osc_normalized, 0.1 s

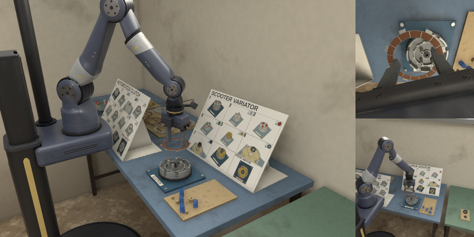R 354 -276 129, 0 1 -100, 28 -96 -1, 65. Base. Camera -159 -1182 639, 47 80 -37, 86 -51 -2

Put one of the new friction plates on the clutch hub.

[-0.048, -0.069, -0.072, -0.001, -0.002, 0.014, -0.25, 0.000, 0.000, 0.000]
